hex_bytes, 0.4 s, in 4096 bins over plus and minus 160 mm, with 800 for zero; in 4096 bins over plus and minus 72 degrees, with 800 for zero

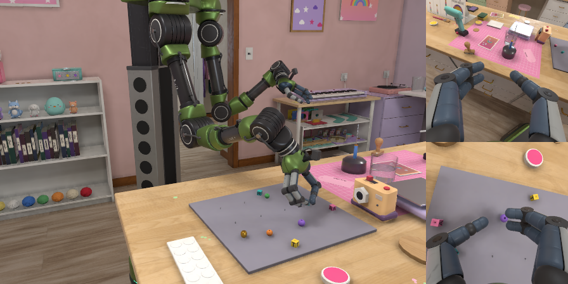R 242 407 792, 21 81 -54, -77 -21 -61, 26, tips 0 -22 130, 12 21 131, -12 21 131. L 395 241 1456, 57 50 -65, -75 0 -66, 44, tips 0 31 145, 12 -30 146, -12 -30 146. Base. Camera 467, 0 28 96, 100 2 0

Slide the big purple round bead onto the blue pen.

7E48A38968137F77F8C92800800800800800800800800800800800800800800800A64800800800800800800800800800800800800
